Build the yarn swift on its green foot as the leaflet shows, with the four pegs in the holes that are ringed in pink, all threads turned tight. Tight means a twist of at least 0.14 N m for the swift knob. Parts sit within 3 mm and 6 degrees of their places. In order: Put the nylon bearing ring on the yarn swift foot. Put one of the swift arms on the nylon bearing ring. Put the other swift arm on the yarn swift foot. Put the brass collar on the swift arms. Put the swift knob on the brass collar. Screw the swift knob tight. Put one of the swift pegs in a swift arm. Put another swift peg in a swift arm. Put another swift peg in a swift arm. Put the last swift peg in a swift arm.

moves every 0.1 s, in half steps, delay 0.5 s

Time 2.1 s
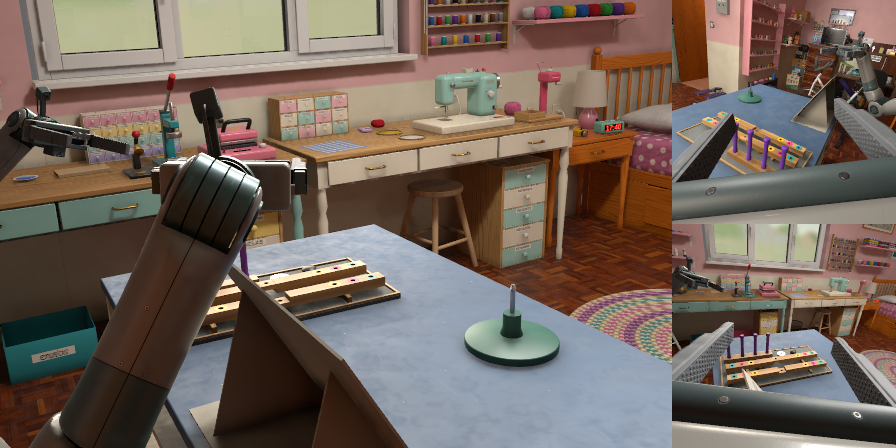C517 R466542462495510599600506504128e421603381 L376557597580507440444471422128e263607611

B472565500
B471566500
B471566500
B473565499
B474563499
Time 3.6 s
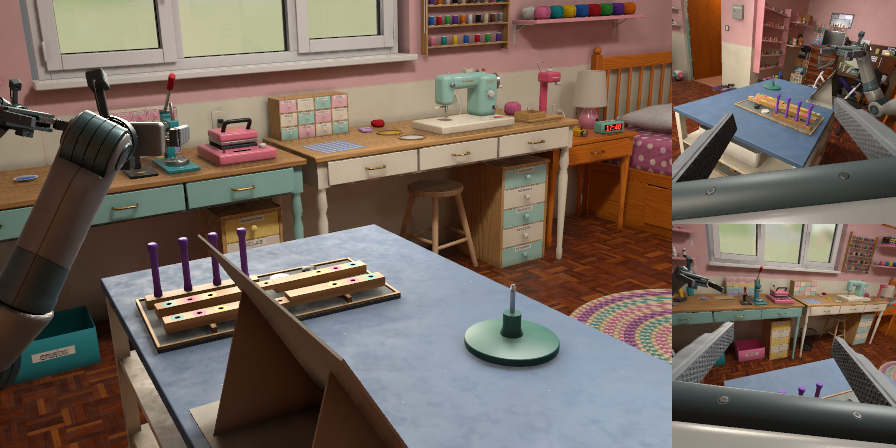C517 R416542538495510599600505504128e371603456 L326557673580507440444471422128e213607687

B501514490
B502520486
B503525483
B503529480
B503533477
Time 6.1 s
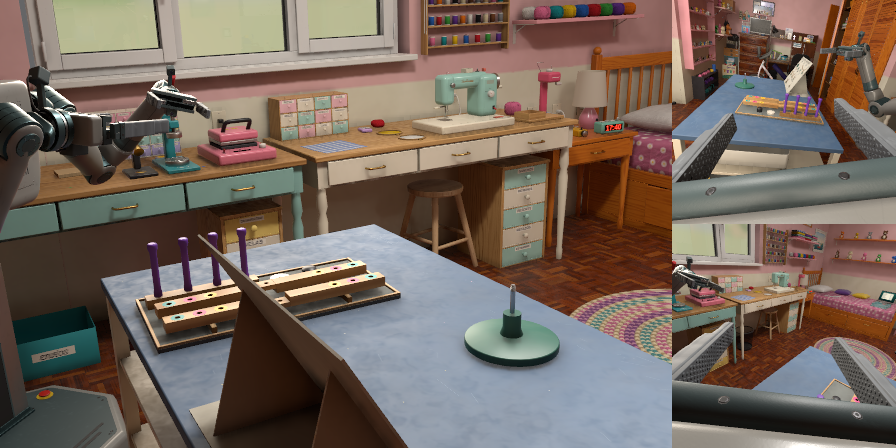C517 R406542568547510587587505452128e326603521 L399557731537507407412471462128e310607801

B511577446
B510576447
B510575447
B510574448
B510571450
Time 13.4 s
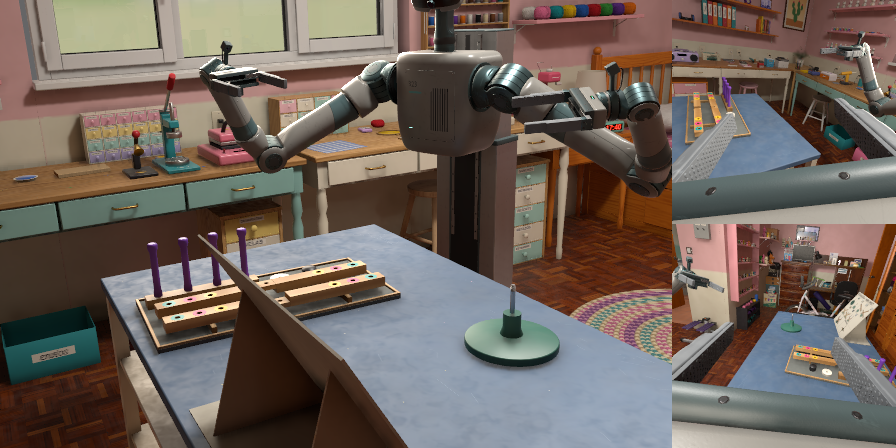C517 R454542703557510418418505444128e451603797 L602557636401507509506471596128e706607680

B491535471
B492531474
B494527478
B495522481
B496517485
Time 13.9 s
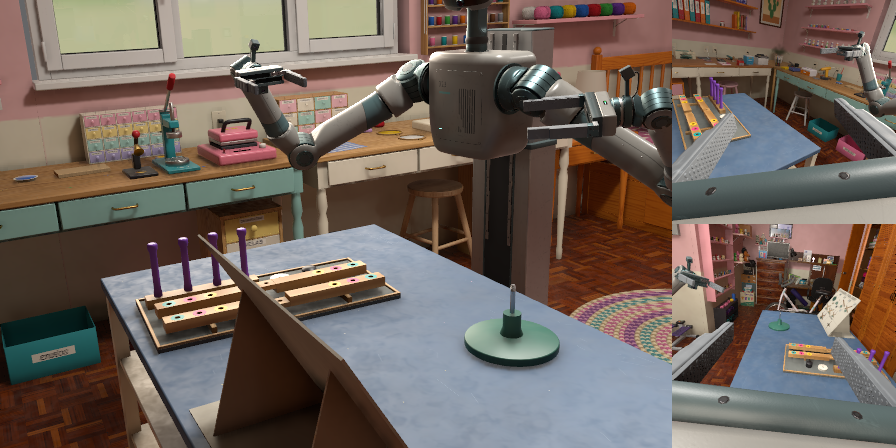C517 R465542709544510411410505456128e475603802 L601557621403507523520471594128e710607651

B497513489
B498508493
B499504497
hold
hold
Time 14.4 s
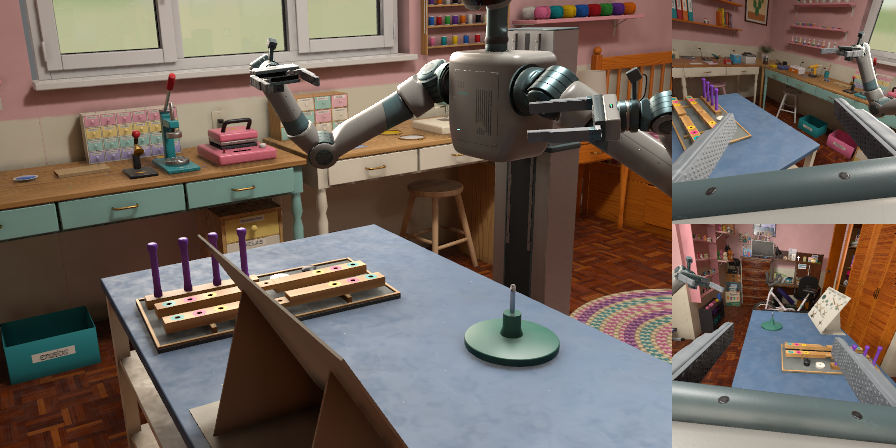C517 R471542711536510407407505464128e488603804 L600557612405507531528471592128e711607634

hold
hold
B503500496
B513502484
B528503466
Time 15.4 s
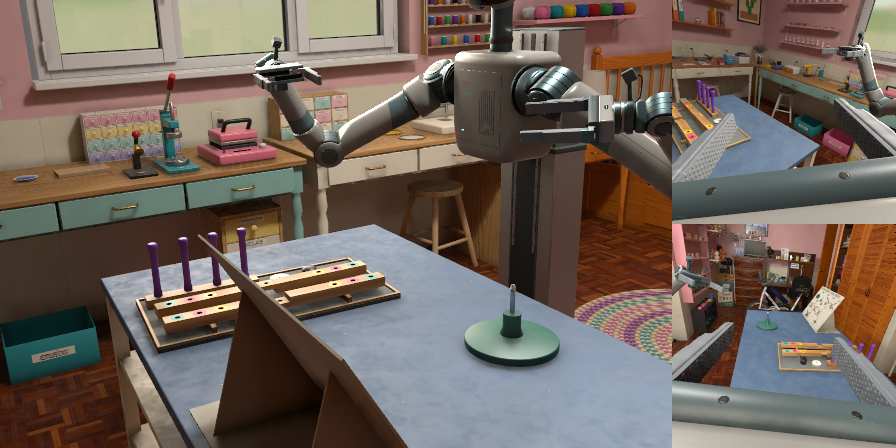C517 R468541717530510405405505470128e488603807 L591557610407507537534471590128e702607625

B520502474
hold
hold
hold
hold
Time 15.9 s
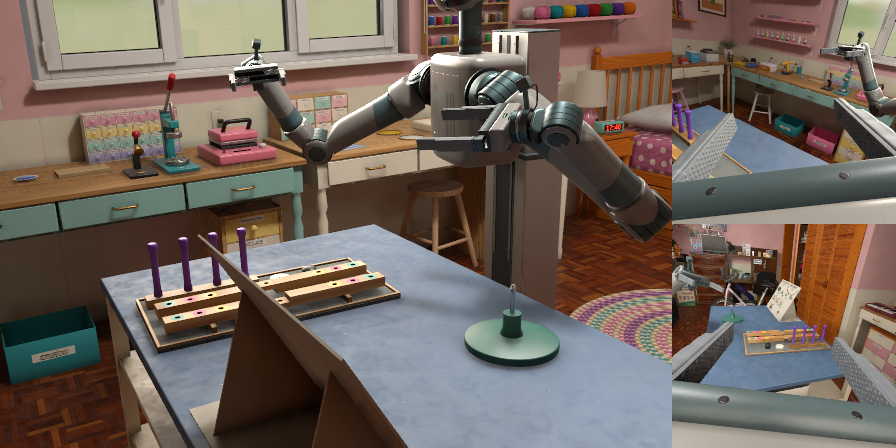C517 R442543737511510401401506489128e482603822 L541557608417507555551471581128e655607601

hold
hold
hold
hold
L469530491492498494460
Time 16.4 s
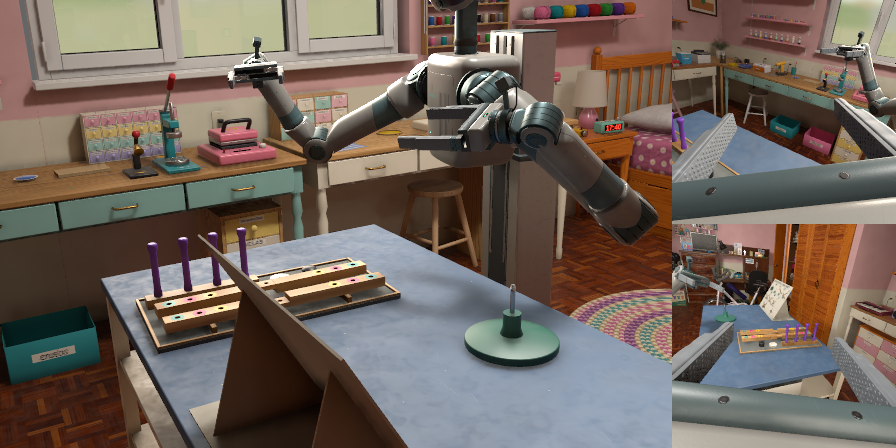C517 R442542740509510401401505491128e482603823 L538557609418507556552471580128e651607600

R500500502 L434562478484496487460
L407588468477496481460
L400596466474496478463
L398596466474494478500e464436439
L398598466474494478500e461428438
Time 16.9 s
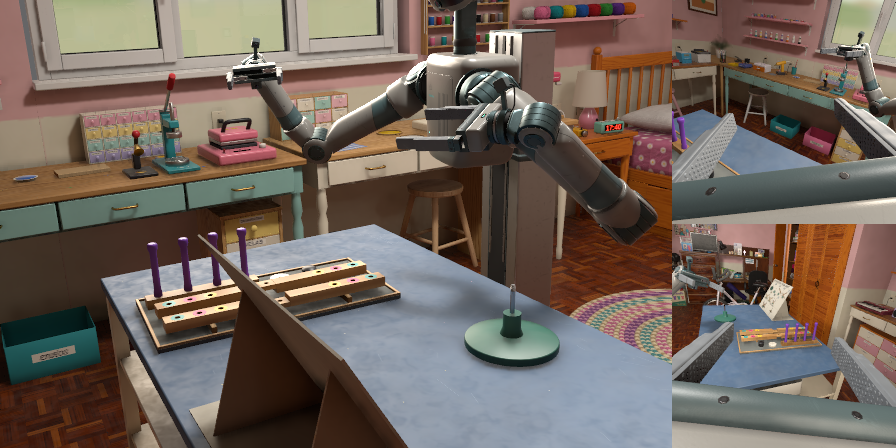C517 R441542739509510401401505491128e482603823 L537558608417508556552471581116e651607600

L398598466472494478500
L398598466472494478500
L398598466474494478500
L398598466474492478500
L399598468473492476500
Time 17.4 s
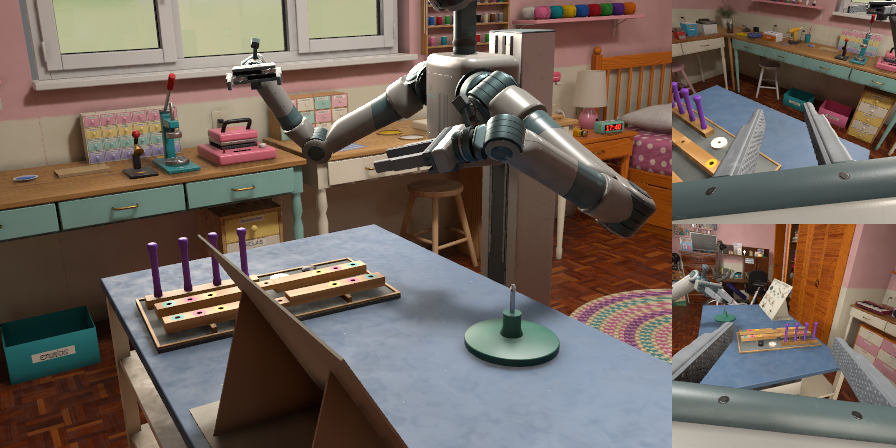C517 R441542739509510401401506491128e482604823 L517577602419528551546478586051e644597589

L399594470473492476500
L404590471474494478500
L410586471476494479500
L414582470477494481500e354308469
L414582470476492479500e330324488
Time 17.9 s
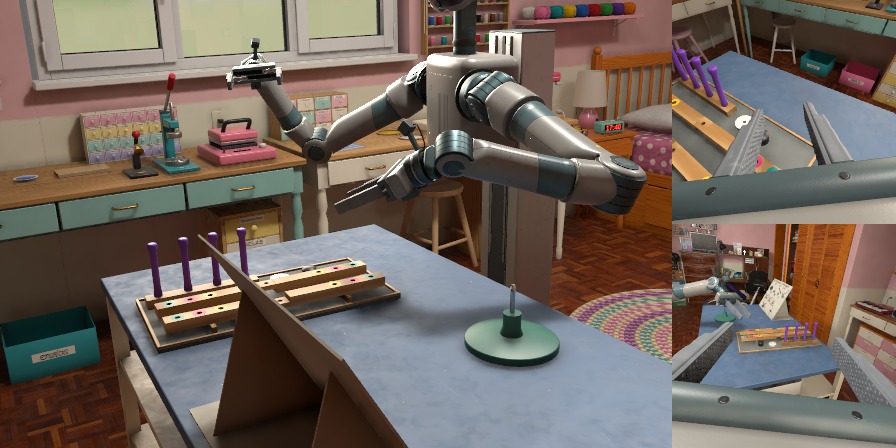C517 R441542739509510401401505491128e482604823 L496597595423549542541487590051e631580576

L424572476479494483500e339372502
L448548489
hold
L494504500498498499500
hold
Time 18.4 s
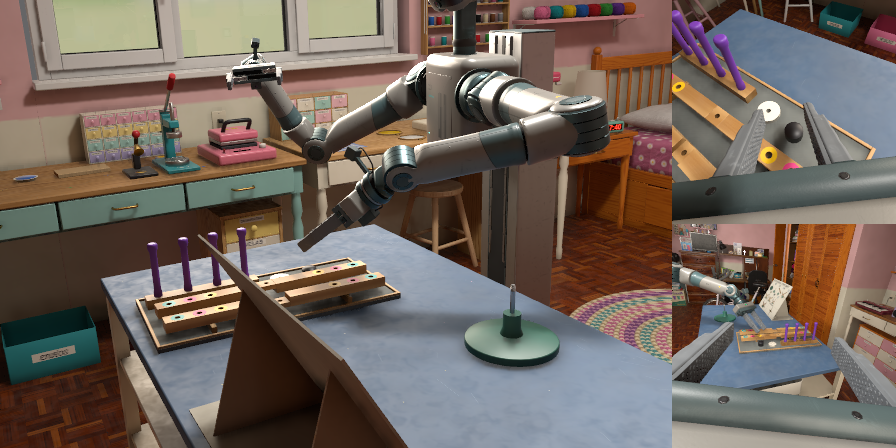C517 R441542739509510401401505491128e482603823 L477615588431565530536496593051e606545567

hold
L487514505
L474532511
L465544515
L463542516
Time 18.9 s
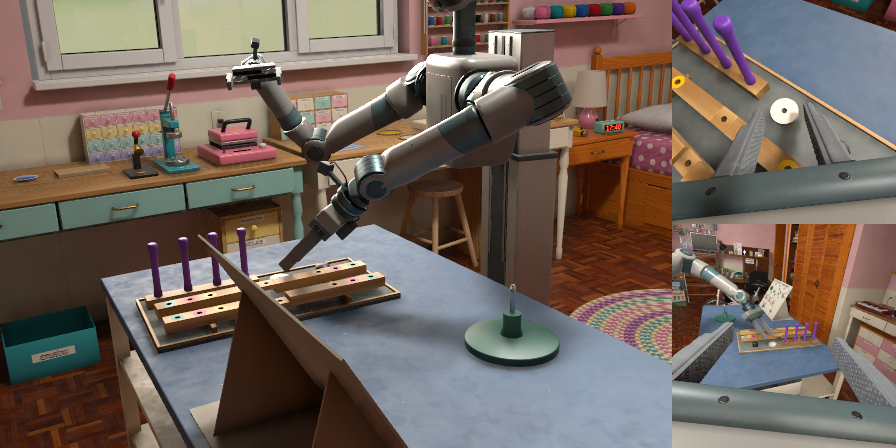C517 R441542739509510401401505491128e482604823 L470621587434570525535500594051e592536568

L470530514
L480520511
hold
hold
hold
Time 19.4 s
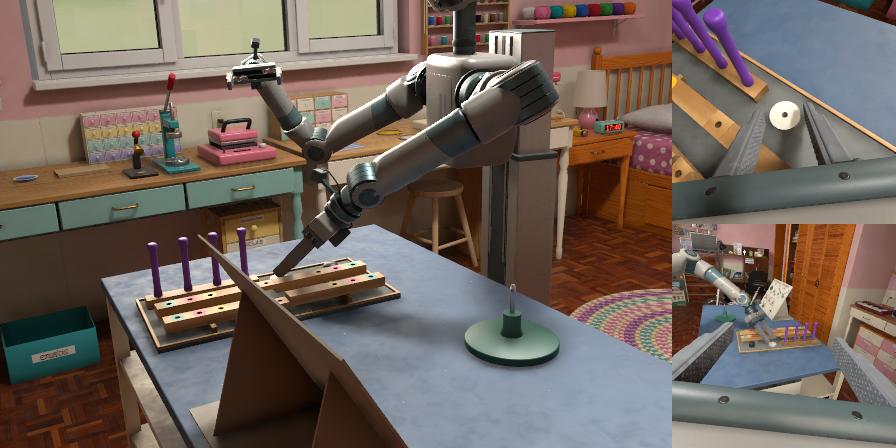C517 R441542739509510401401506491128e482604823 L465628588434571525535500594051e584536568

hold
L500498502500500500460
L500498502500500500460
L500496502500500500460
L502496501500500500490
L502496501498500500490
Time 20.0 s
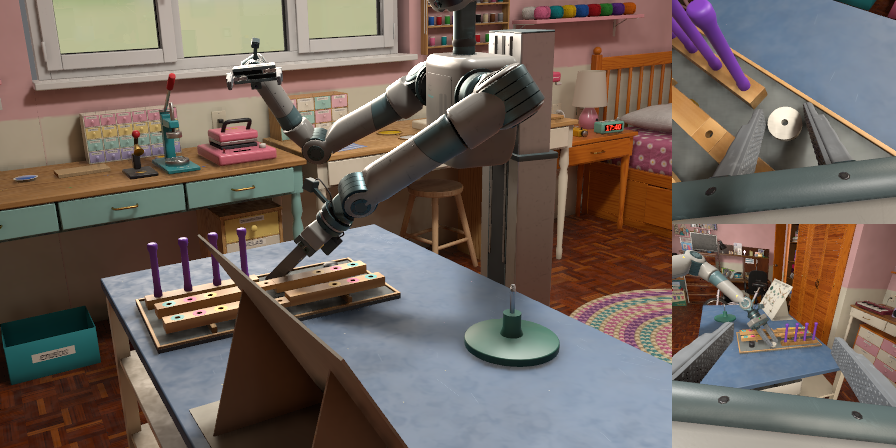C517 R441542739509510401401505491128e482604823 L463630590434571525535500594051e580537569

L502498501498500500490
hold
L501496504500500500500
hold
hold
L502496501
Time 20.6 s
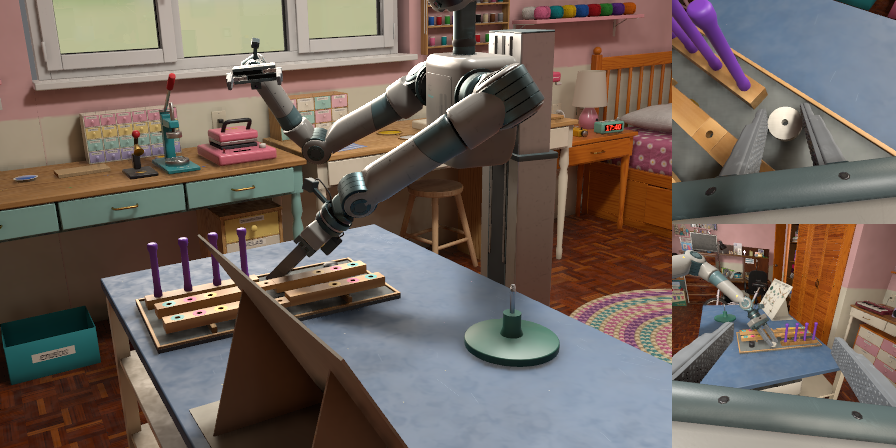C517 R441542739509510401401505491128e482604823 L463630589434571524535500594043e580537569

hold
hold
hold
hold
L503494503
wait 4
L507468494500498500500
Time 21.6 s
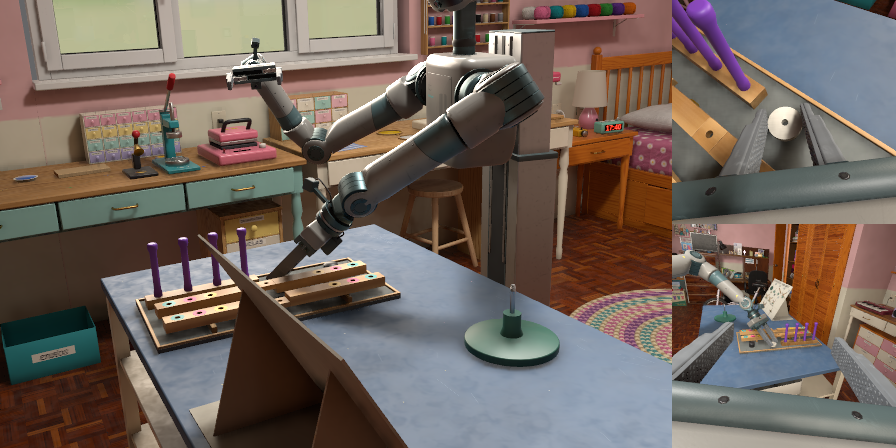C517 R441542739509510401401505491128e482604823 L463630589434571524535500594043e580537569

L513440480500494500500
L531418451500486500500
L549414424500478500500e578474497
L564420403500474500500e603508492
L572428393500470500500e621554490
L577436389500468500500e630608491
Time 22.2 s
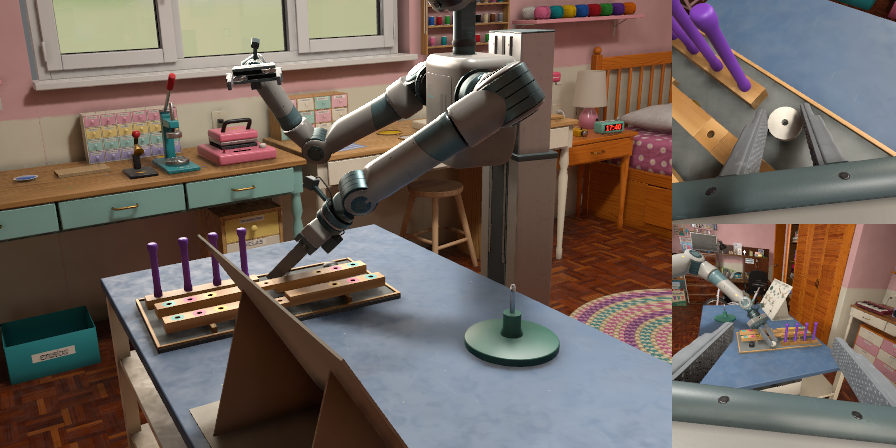C517 R441542739509510401401506491128e482604823 L463627589433571524534500594043e582535569

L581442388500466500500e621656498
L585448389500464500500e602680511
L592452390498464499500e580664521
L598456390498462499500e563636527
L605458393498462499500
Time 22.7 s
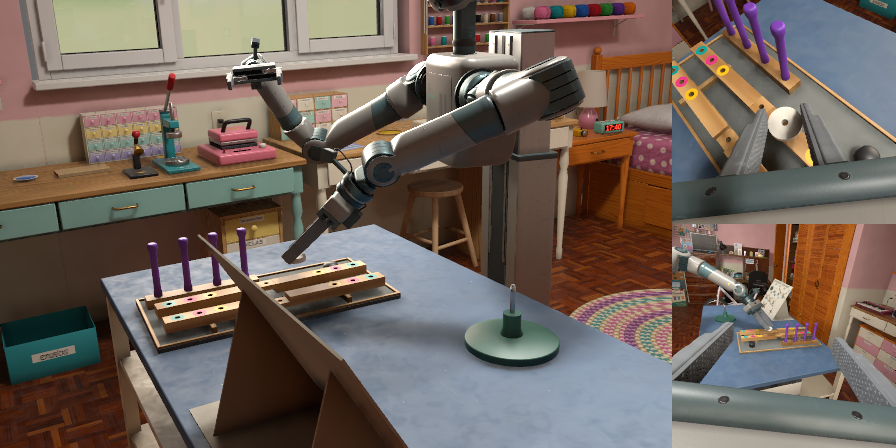C517 R441542739510510401401505491128e482604823 L475611570430570512517500598043e604539567

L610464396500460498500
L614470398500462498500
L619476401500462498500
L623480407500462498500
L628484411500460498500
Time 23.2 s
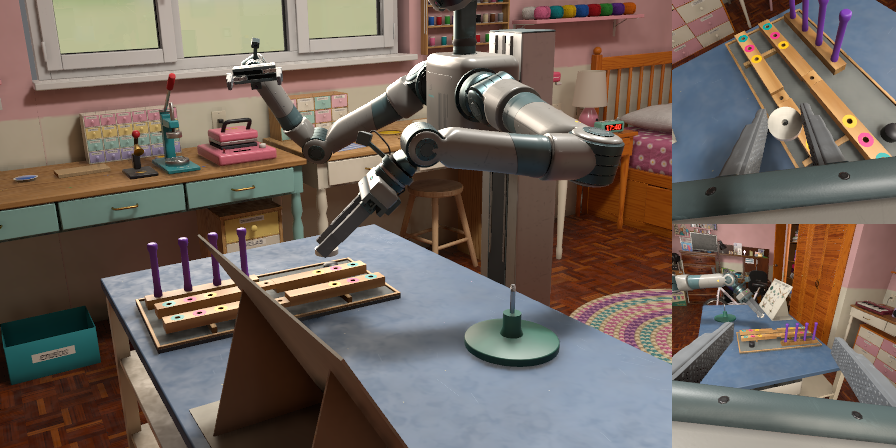C517 R441542739509510401401506491128e482604823 L493601548429570495493500600043e621572571

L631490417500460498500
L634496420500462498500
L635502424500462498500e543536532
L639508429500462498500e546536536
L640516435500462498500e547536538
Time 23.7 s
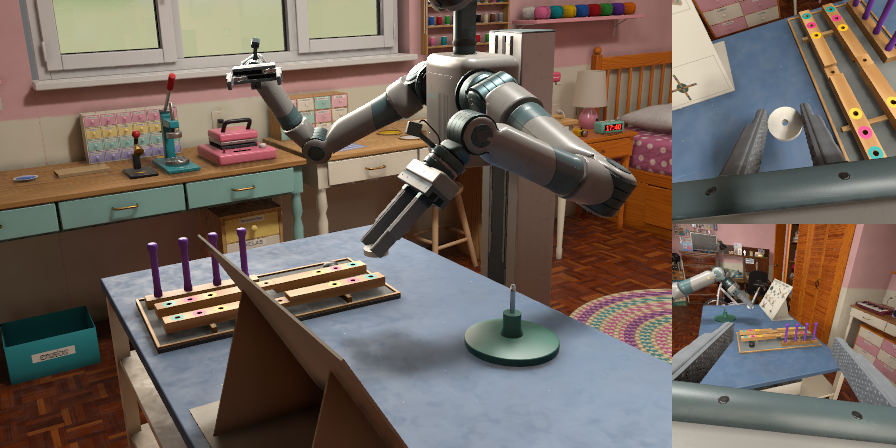C517 R441542739510510401401505491128e482603823 L516596529433570477468500595043e630586578

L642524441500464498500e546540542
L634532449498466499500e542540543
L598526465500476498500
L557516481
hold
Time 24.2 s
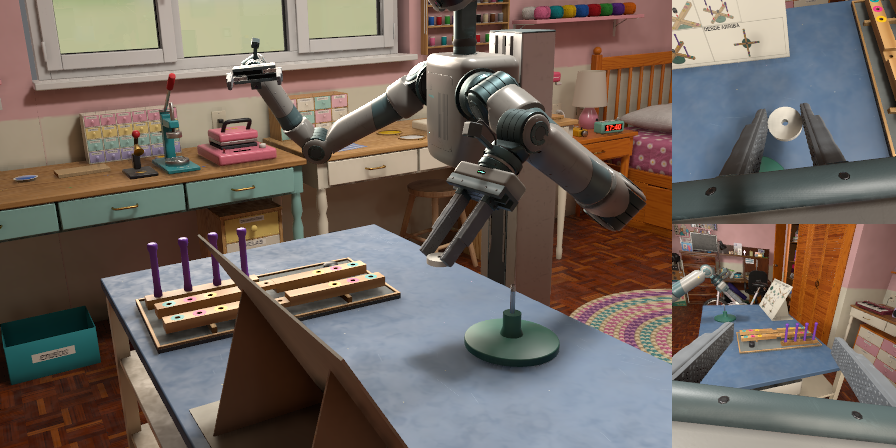C517 R441542739509510401401505491128e482604823 L543597514441571461444499583043e638595585

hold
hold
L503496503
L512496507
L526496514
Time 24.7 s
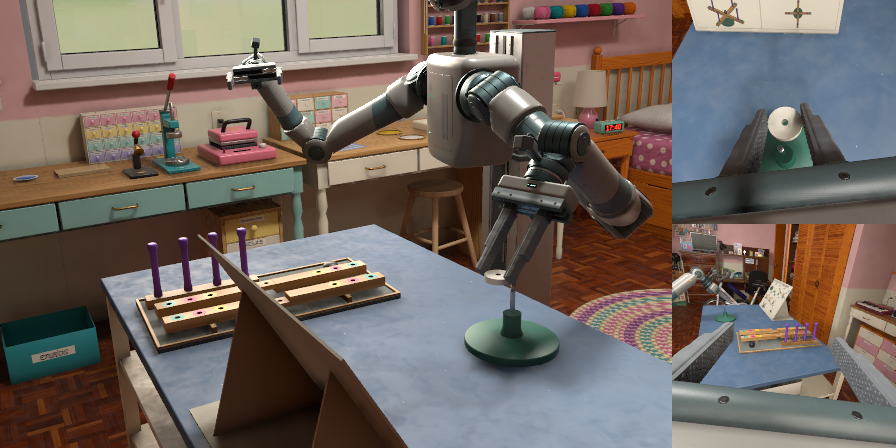C517 R441542739509510401401505491128e482603823 L560602506448571452432500574043e644600590

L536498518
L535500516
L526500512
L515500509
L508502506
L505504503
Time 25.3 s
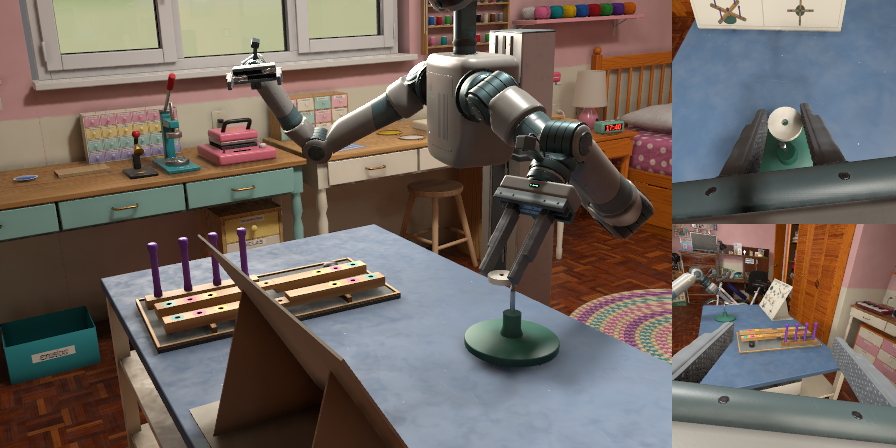C517 R441542739509510401401506491128e482603823 L563602507448571452432500573043e646601592

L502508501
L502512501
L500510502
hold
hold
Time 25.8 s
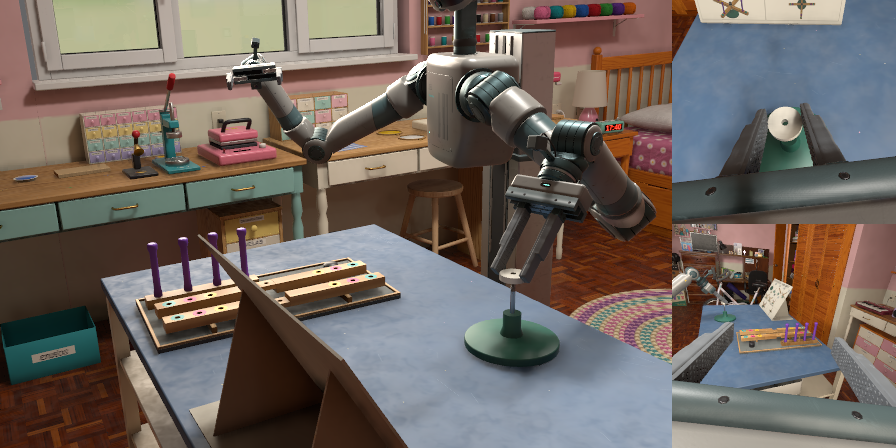C517 R441542739509510401401505491128e482603823 L567603509448571452432500574043e647603594

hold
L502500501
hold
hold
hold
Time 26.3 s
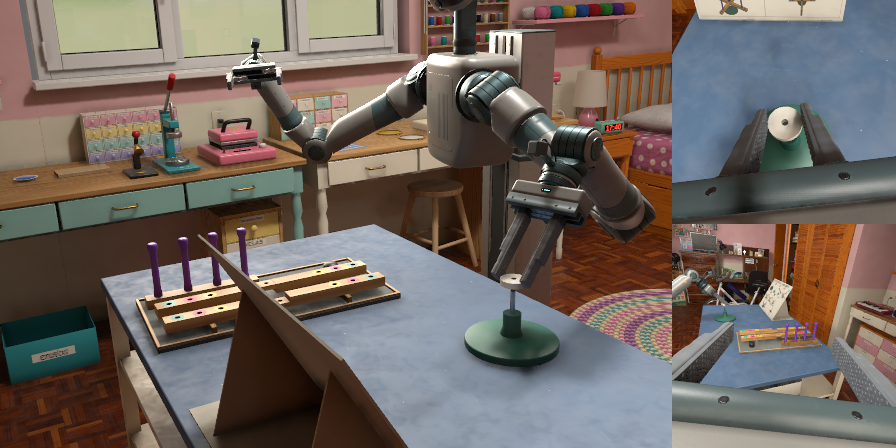C517 R441542739509510401401505491128e482603823 L567605509448571452432500574043e648604595

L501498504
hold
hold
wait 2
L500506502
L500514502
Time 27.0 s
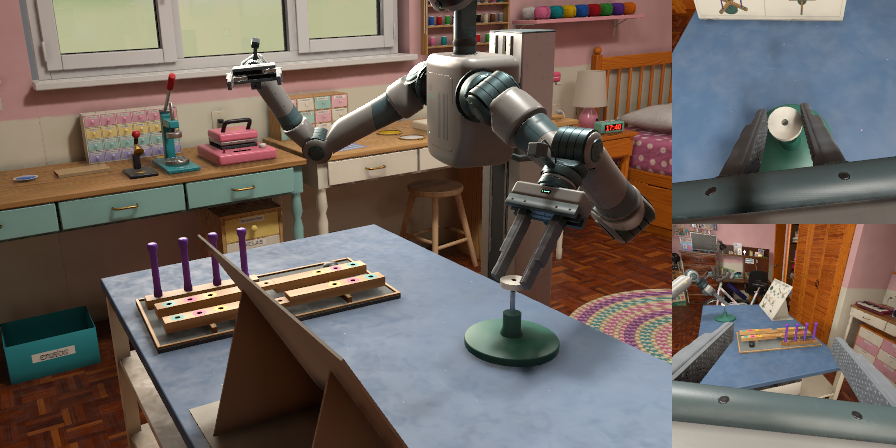C517 R441542739509510401401505491128e482603823 L567605509448571452432500574043e648604595

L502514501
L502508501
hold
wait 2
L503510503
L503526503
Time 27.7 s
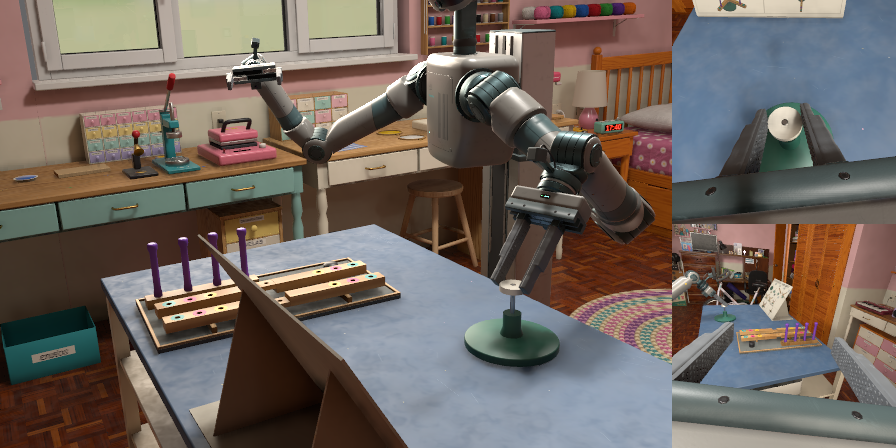C517 R441542739509510401401505491128e482603823 L567608509448571452432500574043e648605596

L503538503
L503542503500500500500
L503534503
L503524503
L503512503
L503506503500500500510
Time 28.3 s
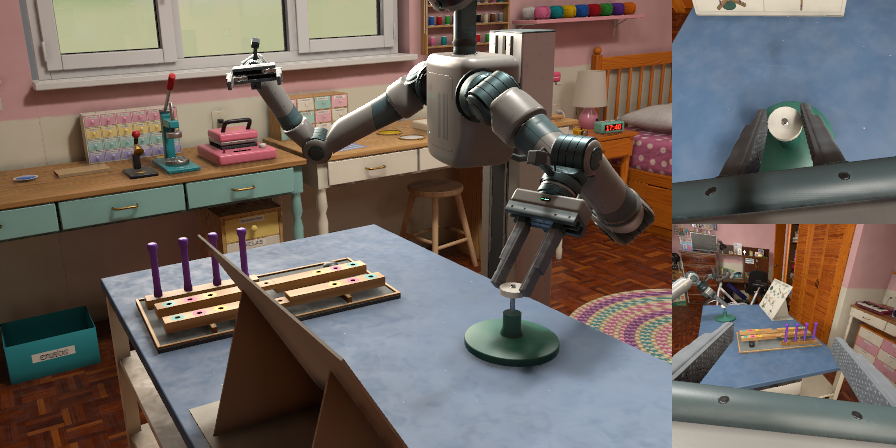C517 R441542739509510401401505491128e482603823 L567610509448571452432500574043e648607598

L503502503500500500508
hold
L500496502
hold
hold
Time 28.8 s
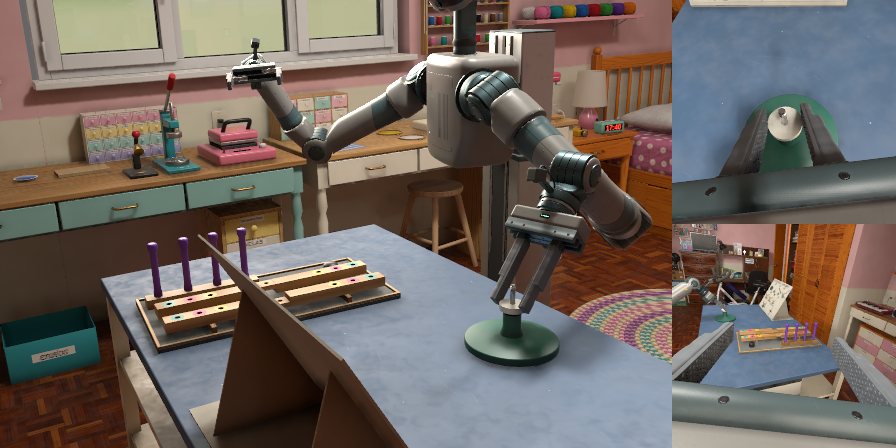C517 R441542739509510401401505491128e482603823 L567616509448570452432500574043e648610600

hold
L511472512
L517448525
L506426548498502500500
L484420568499504502497
L452428587497508503500
L426440597497512505500
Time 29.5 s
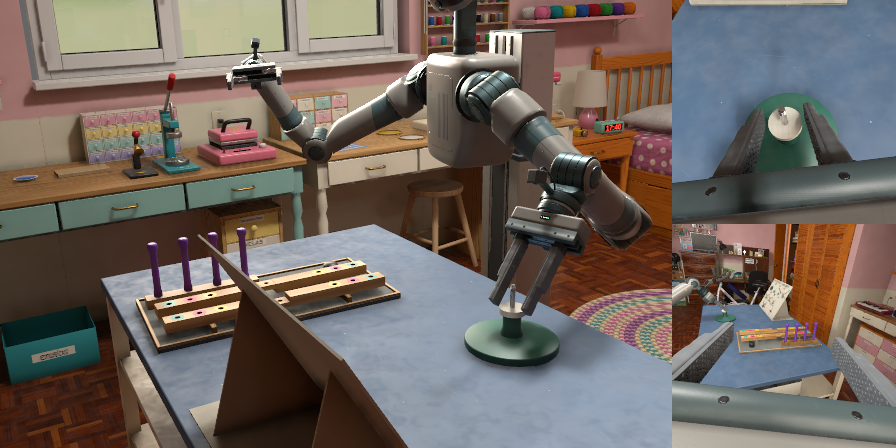C517 R441542739509510401401505491128e482603823 L567616509448571452432500573051e649610600

L406454600497514505500
L396464601497514505500
L389476599496516507500
L384486594496516507500
L378496587496516507500
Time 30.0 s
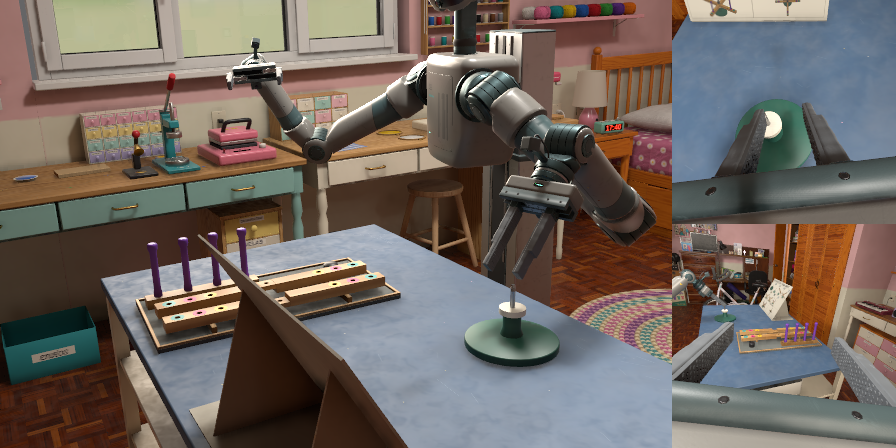C517 R441542739509510401401505491128e482603823 L562602522445569452435501576048e650608599

L374504580496516507500e456484466
L370516573498516507500
L367524563498516507500
L365534555498516509500
L365540547496514509500
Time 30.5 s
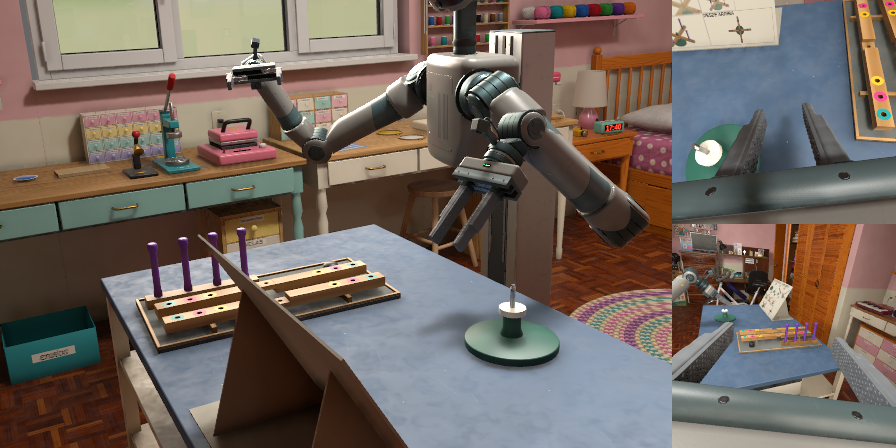C517 R441542739509510401401505491128e482603823 L540598541438565456442501582048e643607594

L367550538496514509500
L370556531496514507500e430490470
L374566524498514507500
L383570520498512507500
L419554513
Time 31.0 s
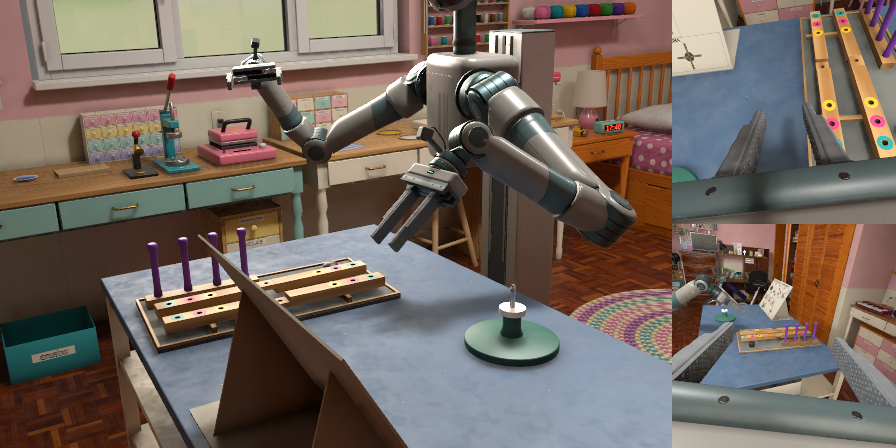C517 R441542739509510401401505491128e482603823 L512603554431562461451500587048e632604587

L456530507
hold
hold
hold
L500498500500502500500
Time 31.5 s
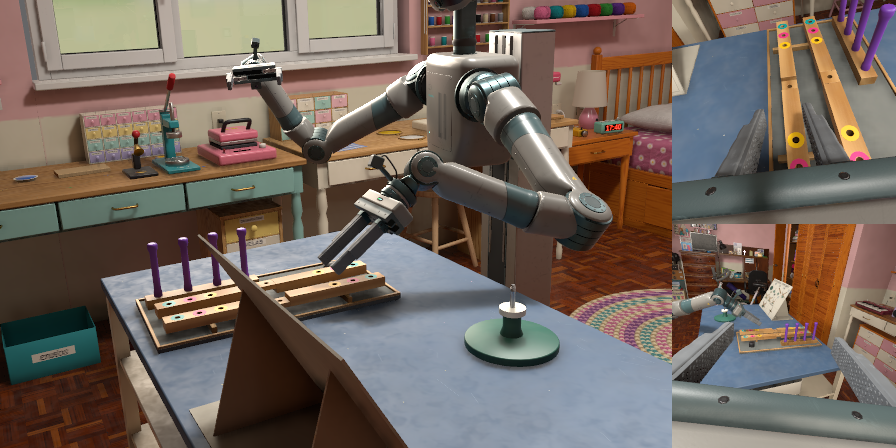C517 R441542739509510401401506491128e482603823 L488616559426558466458500591048e618604583

hold
hold
hold
L482514492
L461530483
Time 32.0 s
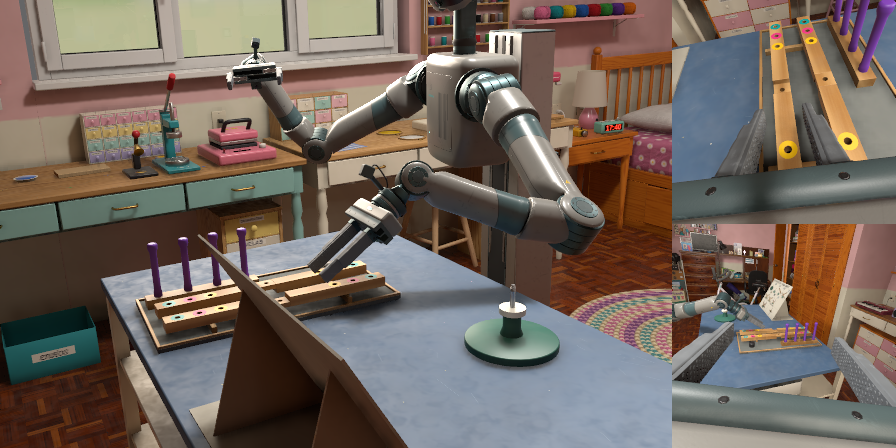C517 R441542739509510401401505491128e482603823 L486618559425557466459500591048e617605583

L447540477
L447540477
L458530482
L472522489
L484510494
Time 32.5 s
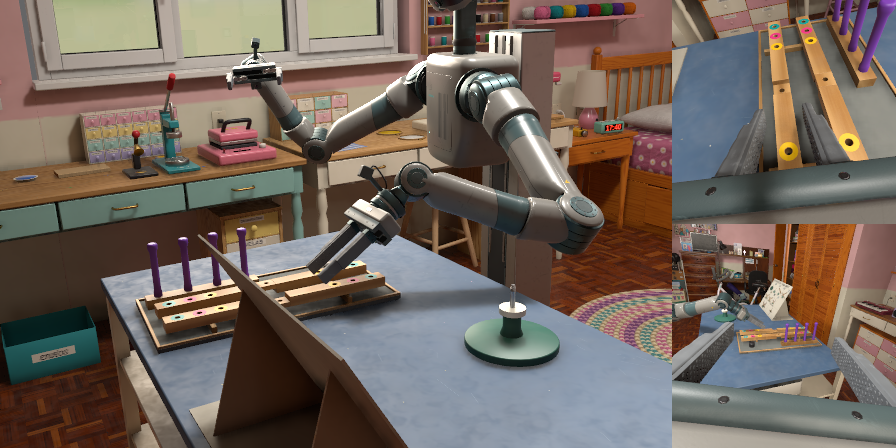C517 R441542739509510401401505491128e482603823 L483620558425558467459500591048e615606583

hold
hold
hold
L502498501498498500460
L502498501498498500460
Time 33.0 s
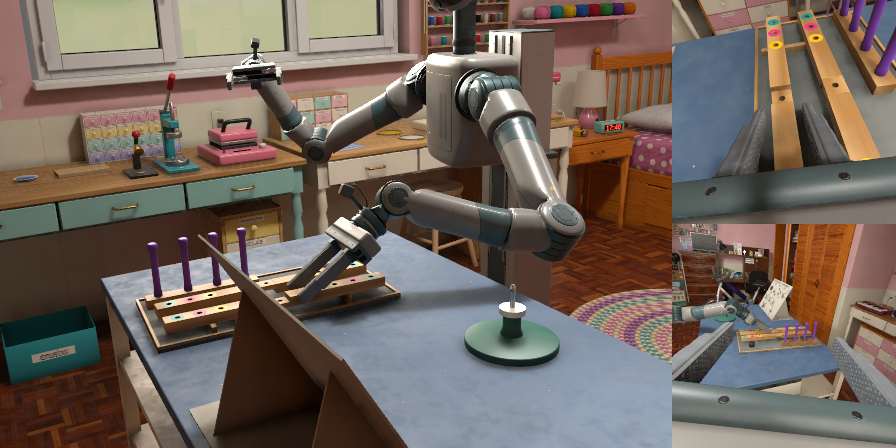C517 R441542739509510401401505491128e482603823 L475626554425558467459500591048e607609584

L502498501500500500464
hold
hold
L502498501500500500500
hold
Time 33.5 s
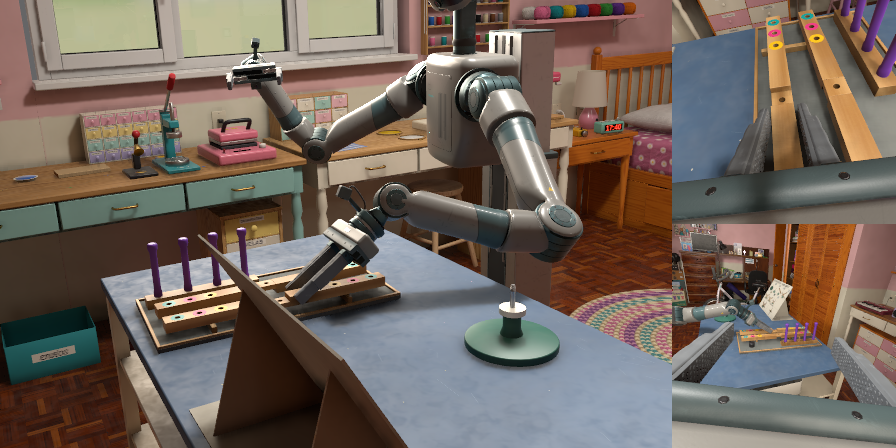C517 R441542739509510401401505491128e482603823 L474627553425557466459500591029e607609584

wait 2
L504470501
L512446497e501468479
L540424477500496500500e526450473
L572424459498492500500
L602434445499490502500
L615444440499488502500
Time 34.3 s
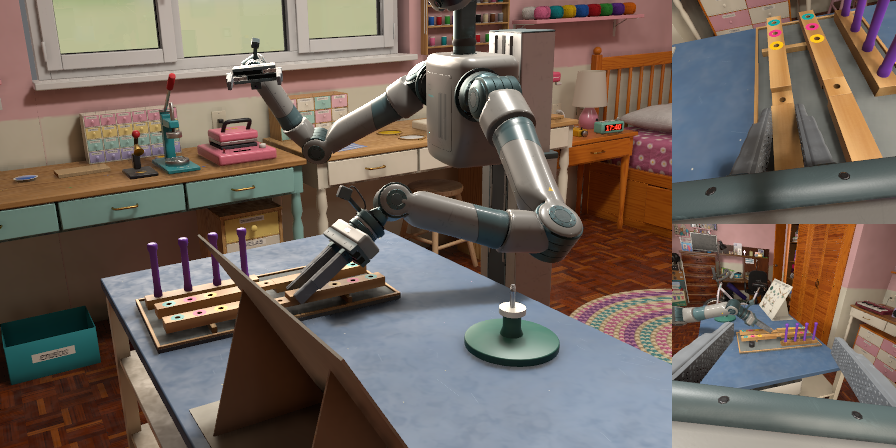C517 R441542739509510401401505491128e482603823 L474626553425557466459500591029e607609584

L621452440500488500500
L623456442500486500500
L627460447500486500500
L632464450498486500500
L635466453498486500500
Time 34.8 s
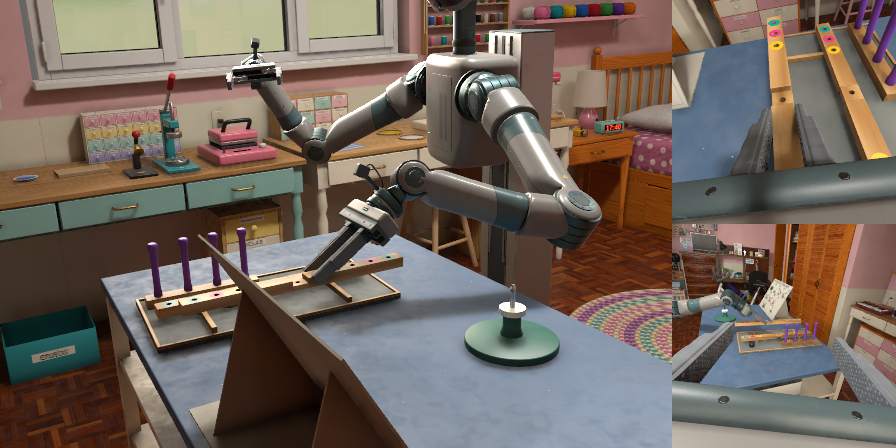C517 R441542739510510401401505491128e482604823 L488613546427557463455500589029e618600580

L638470458498486500500
L639474462500486500500
L642478468500486500500e567522551
L641480472500486500500
L643484478498484500500
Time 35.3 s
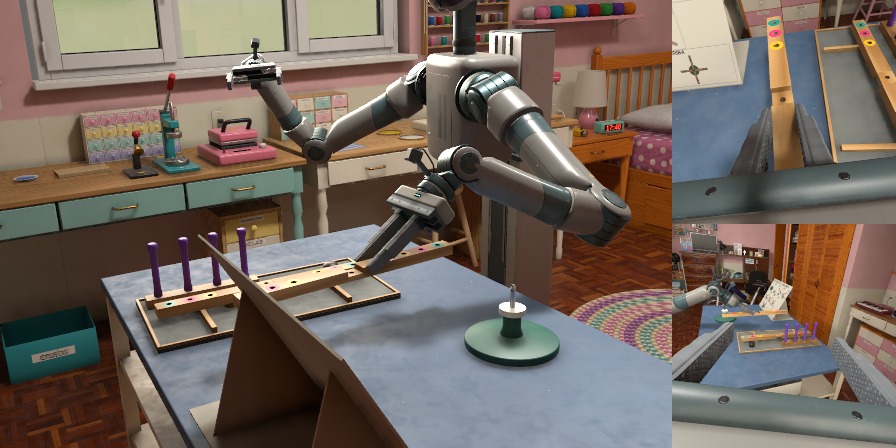C517 R441542739509510401401505491128e482604823 L514606535430557457447500585029e634603587

L644488482498484500500
L645492488498486500500
L646498491500486500500
L640504497500488500500
L601504501500490500500
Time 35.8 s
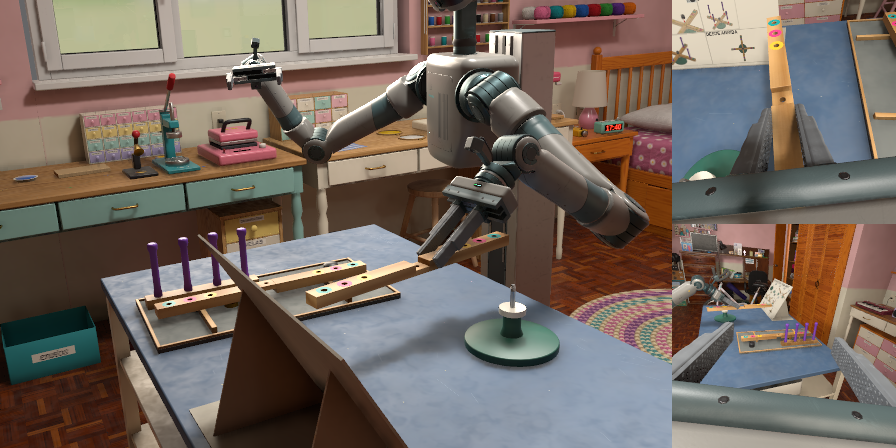C517 R441542739509510401401505491128e482604823 L542601528434557451440500580029e647608598

L558502502
L521500501
hold
hold
hold
